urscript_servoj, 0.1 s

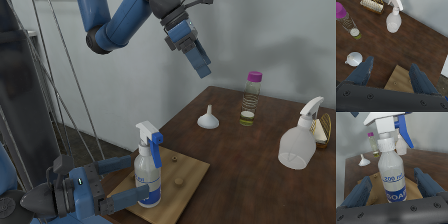R joints 13 0 61 95 -72 60, 481 -93 97, 52 85 -9, 85 -52 1, 94. L joints -16 4 122 -20 -96 -151, 529 163 283, 54 20 -82, 34 -94 0, 80. Torso joints 745. Base. Camera 721 -364 444, -44 77 -47, 87 49 0
servoj([0.2298, -0.0074, 1.0638, 1.6511, -1.2491, 1.0467]) # right
rq_move(0) # right
servoj([-0.2840, 0.0747, 2.1221, -0.3478, -1.6795, -2.6359]) # left
rq_move(37) # left
set_torso([0.745])
set_base([0.000, 0.000, 0.0000])

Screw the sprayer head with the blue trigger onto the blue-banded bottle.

servoj([0.3327, -0.0532, 1.1583, 1.5873, -1.3384, 1.1019]) # right
